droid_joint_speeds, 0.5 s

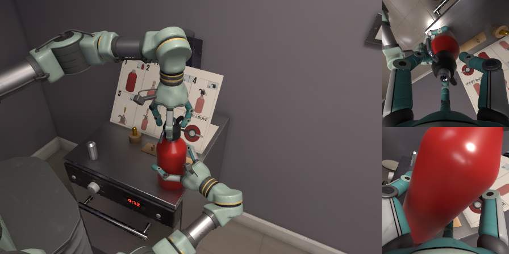R joints 37 4 2 66 -125 114 156, 563 -22 90, -1 100 0, 100 1 0, 88, tips 0 -68 146, 29 32 146, -30 32 146. L joints 103 2 -84 65 -125 126 125, 546 -33 232, 0 0 -100, -26 97 0, 61, tips 0 39 147, 33 -19 147, -33 -19 147. Torso joints 226. Base. Camera 141 -499 725, 57 54 -62, 72 -69 6

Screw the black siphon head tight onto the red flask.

[0.00, 0.00, 0.00, 0.00, 0.00, 0.00, 0.00, 0.48, 0.000, 0.000, 0.000, 0.000, 0.000, 0.000, 0.000, 0.000, 0.000, 0.00, 0.00, 0.00, 0.00, 0.00, 0.00, 0.00, 0.65, 0.000, -0.011, 0.000, -0.008, 0.004, 0.000, 0.010, 0.006, 0.000, 0.000, 0.000, 0.000, 0.000]
